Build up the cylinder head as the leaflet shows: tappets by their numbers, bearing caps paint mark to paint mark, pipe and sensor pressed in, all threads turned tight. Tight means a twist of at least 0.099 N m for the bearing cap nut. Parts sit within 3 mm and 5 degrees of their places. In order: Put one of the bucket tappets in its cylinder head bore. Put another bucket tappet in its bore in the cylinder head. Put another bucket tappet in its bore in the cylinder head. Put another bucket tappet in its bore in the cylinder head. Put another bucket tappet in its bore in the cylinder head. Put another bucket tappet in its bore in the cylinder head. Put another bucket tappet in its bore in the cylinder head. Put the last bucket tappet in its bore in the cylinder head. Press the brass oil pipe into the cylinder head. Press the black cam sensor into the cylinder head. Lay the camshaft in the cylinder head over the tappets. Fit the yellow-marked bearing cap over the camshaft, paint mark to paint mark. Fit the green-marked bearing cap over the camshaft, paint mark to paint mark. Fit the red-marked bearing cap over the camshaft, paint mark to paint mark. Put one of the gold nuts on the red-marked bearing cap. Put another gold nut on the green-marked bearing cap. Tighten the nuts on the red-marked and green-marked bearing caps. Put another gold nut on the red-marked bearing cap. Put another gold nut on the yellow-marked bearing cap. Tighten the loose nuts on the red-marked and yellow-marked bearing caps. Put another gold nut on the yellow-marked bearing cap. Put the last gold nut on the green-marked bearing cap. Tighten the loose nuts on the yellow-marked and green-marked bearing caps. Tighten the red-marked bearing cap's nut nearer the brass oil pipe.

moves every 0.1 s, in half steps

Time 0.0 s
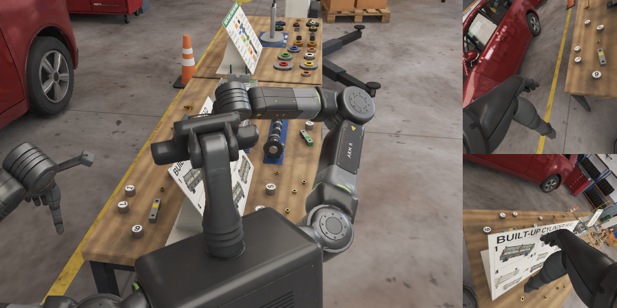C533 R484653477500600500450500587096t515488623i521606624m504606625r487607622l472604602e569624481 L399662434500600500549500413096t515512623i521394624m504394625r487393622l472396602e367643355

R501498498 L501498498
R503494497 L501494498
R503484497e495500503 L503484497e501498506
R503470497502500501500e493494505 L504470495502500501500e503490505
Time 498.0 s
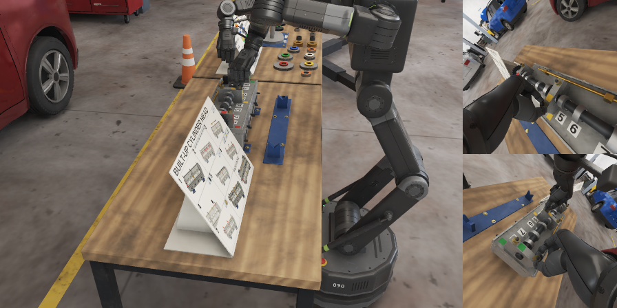C533 R497671677500600501492501400000t514536624i517558626m507544565r490541557l478540552e565612723 L505671626500600499568500573001t515464625i516442625m506456565r490459558l479460553e528587577

R500496497497602500500e562474570 L500496497502600501500t503482493m500500497r500499498e488518413
R501496498499588502500t505517494m500501498r500501499l500501499e542448550 L498496499502588501500
R501496498499576502500e521430528 L498496499502576501500m500499498r500499499l500499499
R501496498499568502500 L500496500502568501500
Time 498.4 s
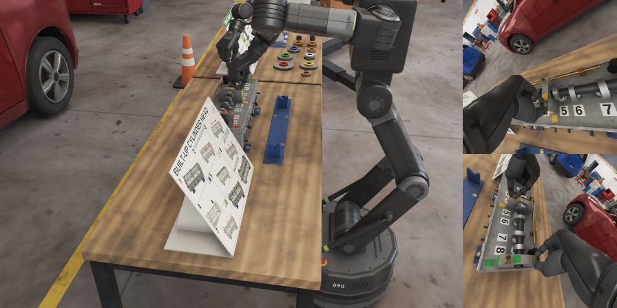C533 R497671677501600501435501424001t515535624i517558626m507545563r490542556l478541551e574603734 L505671626500600500598500518001t515465624i516442625m506455563r490458557l478459551e526587561

R501496498499562502500r499501499e503428500 L500496500500560500500
R503496497499556502500 L500496500500554500500r499499499l500499500
R503498497500552500500e488444483 L500496500502552501500
R504498498498552499500 L500496500503552500500
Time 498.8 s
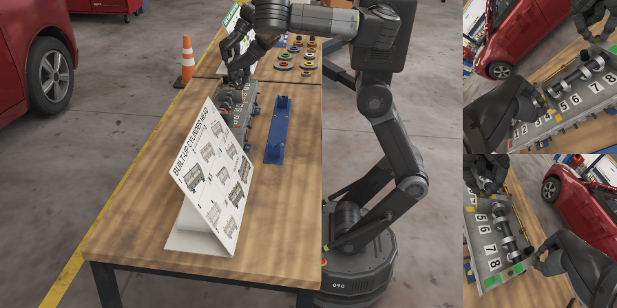C533 R497671677500600500410500456001t515535624i517558626m507545562r490543556l478542550e574589733 L505671626500600499597500477001t515465624i517442625m506455562r489457556l478458551e528585551

R504498498498558499500 L500496500501558498500
R503498497501568498500e486502486 L500496500500566500500
R501496498500570500500 L502496501502568501500e512482469
R501496498502562501500t506517494 L502496501503560500500
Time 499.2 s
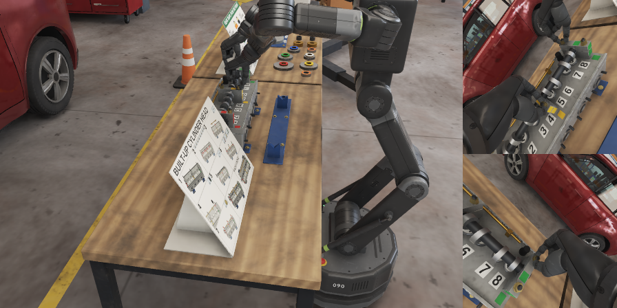C533 R497671677500600500400500496001t514535624i517557626m507545562r490543556l478542550e571589730 L505671626500600499580500439001t515465625i517443625m506455562r489457556l478458551e530583543

R501496498502550501500 L502496501501548498500
R501498498500544500500 L502496501501542498500
R501498498500542500500 L504496501500540500500
R501496498501540498500 L504498501500540500500
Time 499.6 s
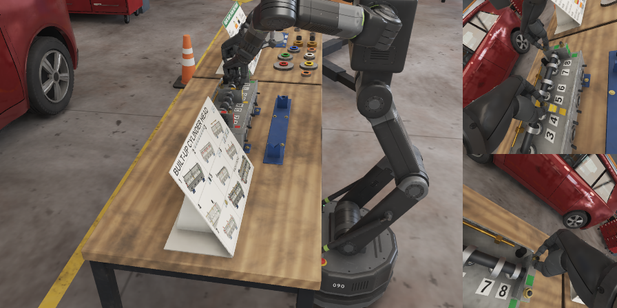C533 R497671678499600500404499529001t516535625i517557626m507545562r490543556l478542550e568591727 L505671626500600500555500416001t515465624i517442625m506455562r489457556l478458551e531578543

R501496498501538498500e477500474 L503498500500538500500e508448545
R501496498500534500500 L502496501500530500500
R501496498500528500500 L502496501502526501500t504481494
R503498497500526497500 L503496503502526501500
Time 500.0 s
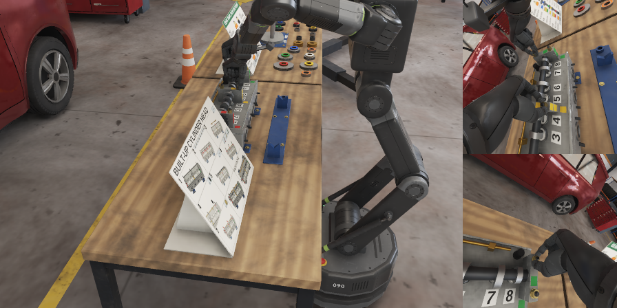C533 R497671678499600500415499553001t516535625i517557626m507545562r490543556l478542550e564591722 L504671626500600500531500405001t516466625i517443625m506455562r489457556l478458551e532573547

R501498496500526497500 L503496500501524498500
R501496498500526500500t505519493i501483493 L503496500500524500500
R501496498500524500500 L504496501500526500500e495566471
R503498500500524500500 L504496501500526500500
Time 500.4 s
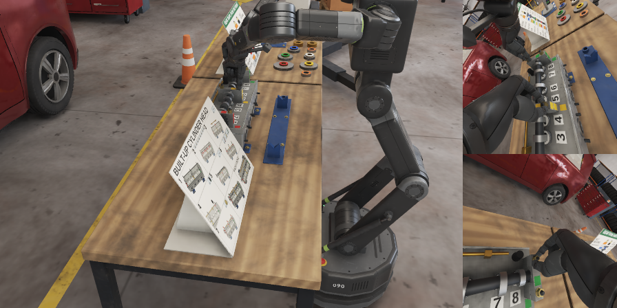C533 R497671677499600500426500567001t517535625i516557626m507545562r490543556l478542550e561592719 L504671626500600500513500401001t517465625i517443625m506455562r489457556l478458551e531586538

R501498498500526500500t504518493i503484494e485500477 L503498500501524498500e499554482
R501496498500532497500 L504498501500530500500e498560490
R501496498500558497500 L504496501500556500500e497586500
R501498498498582499500 L503498500500582500500
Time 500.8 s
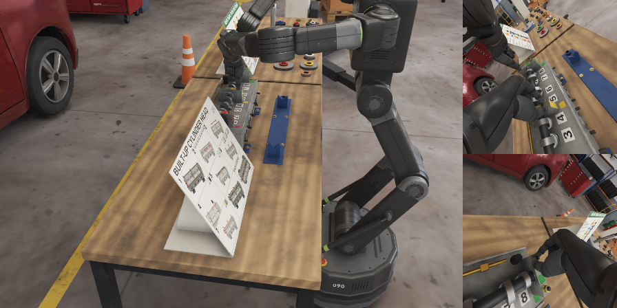C533 R497671677500600500453500588001t517535624i516557626m507545562r490543556l478542550e557593713 L504671626500600500480500402001t517465625i516442625m506455562r489457556l478458551e530600536

R501498498500598500500 L503498500500598500500
R503498500500606500500 L504498501500606500500
R503498500500596497500e472532436 L504498501498596499500e483516594
R503496500500578497500 L506498499498578499500
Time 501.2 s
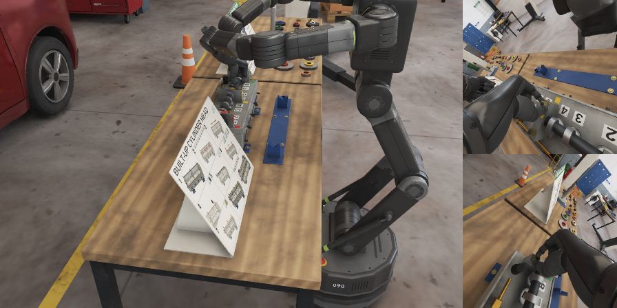C533 R497671677500600500520500598001t516535624i516557626m507545562r490543556l478542550e551599700 L505671627500600500421500439001t517464625i516442626m506455562r489457556l478458551e527609551

R504496498498548499500 L506496499500548500500t500482493
R504498498498520499500
hold
hold
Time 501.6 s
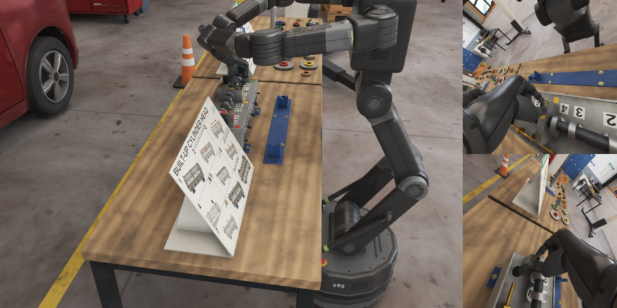C533 R497671677500600500534500594001t516535624i516558626m507545562r490543556l478542550e550601696 L505671627500600501413501451001t515465625i516442625m506455562r489457556l478458551e526610557

R503498500498498499500t503515495i502485494 L503498500499498502500t502484495i502514495
R503498500498490499500t501506498i501494498 L503498500499490502500t501493498i500506498
R503496500498454499500t500499500i501500500 L503498500499454502500t501500500i500499500e503496458
R502496501500418500500i500501500 L501498498500416500500t500501500
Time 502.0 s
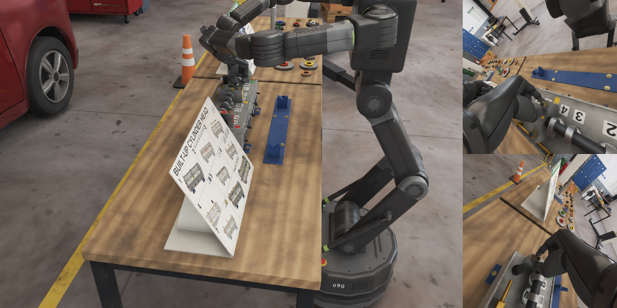C533 R497671677500600500512500599004t516533624i516559626m507545562r490543556l478542550e551600699 L505671627500600500426500432003t515466625i516441626m506455562r489457556l478458551e527609553

R503498500500398500500t500498500i500501500e525466561 L501496498500396500500t500501500i500498500e516482407
R506500499501396498500t500498500i500502500 L501498498500396500500t501502500i500498500
R507498501501410498500t500496500i500504500 L503496500502408501500t501504500i500497500e516458439
R504496501498424499500 L502496501502422501500i500497499e509444466
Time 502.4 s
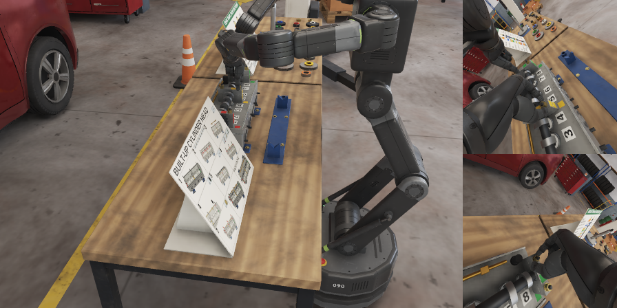C533 R497671677500600501445499583008t516530624i516562626m507545562r490543556l478542550e557594712 L505671626500600499488499401008t516469625i516438626m506455562r489457556l478458551e530603536

R502498501498430499500t499499500i499503500m500499503r500499502l500499502 L500498500502428501500i499499500m500500502r500501502l500500501
R500500503500438500500t499501500i499501499m500499504r500499503l500499503 L500500500500436500500t499500499m500503504r501503503l501502505e503434503
R502498501499446502500m500499508r500498507l501498506 L503498500501446498500m500500506r500502506l500501503e502448507
R503498500499450502500m500501505l501500504 L504496498501450498500m500502506r500501504l501502505e502486501
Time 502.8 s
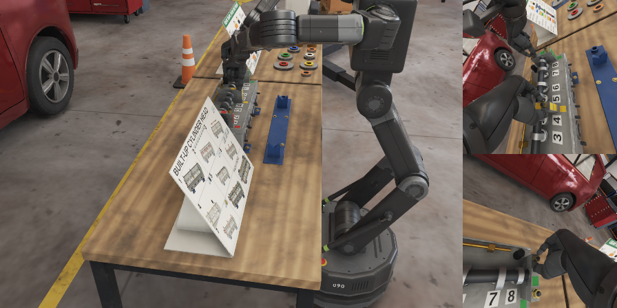C533 R497671677500600500416500555008t516530624i515564625m507543567r490541559l478540554e563592721 L504671626500600499528499404008t515470624i515436626m506457566r490460559l478460555e531590535

R501496498500448500500i500499500m500500503r500500503l500500502 L504498498500448500500m500500507l501501504e502524488
R501498498500438500500m500500502r500500502l500500502e531492535 L503500500500436500500r500500502l501501503e502556488
R501498498500426500500r500500502 L501498498500422500500m500499503r500500502l500500502
R502498501499422502500m499500502e532486531 L498494499500418503500m500499502r500500502
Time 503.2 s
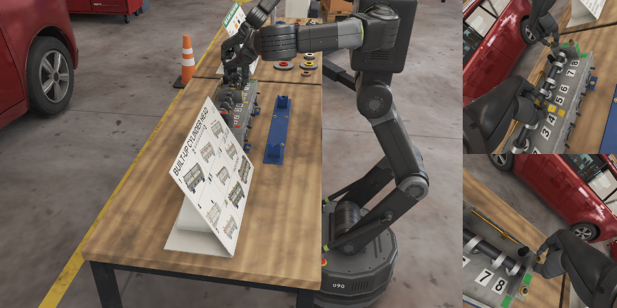C533 R497671677500600501400500504008t516531624i515563625m507543571r490540564l478540558e569590729 L505671626501600500573499432008t515470624i515437626m507457573r490460563l478461559e531598533

R502498501497432500500m499500502r500500502l501500502 L499496502500430503500r500500502
R502496501498438499500m500500502e512476507 L502498501499438502500r500500502l501500501
R502496501500442500500m500500502 L501498498500440500500r500500502
R500496497499446502500l500499501 L501498498500444500500
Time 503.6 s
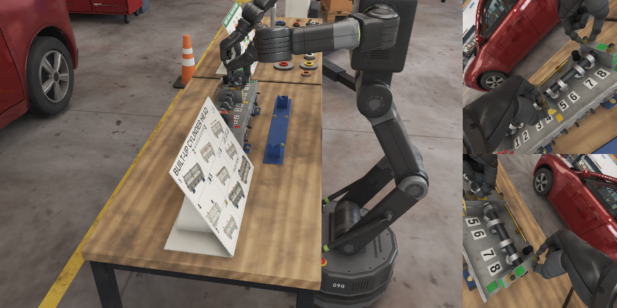C533 R497671677500600500409501459008t516531624i515563625m506543573r490540566l479540559e573586731 L505671626500600501596500473008t515470624i515437626m507456574r490460566l479461560e529602540

R500498497500450500500e505524509 L501500498500450500500
R501498498502452501500e512554520 L504500498497452500500
R503498500500452500500 L504498498497454500500
R503498500500446500500t499500500 L503496500500448500500
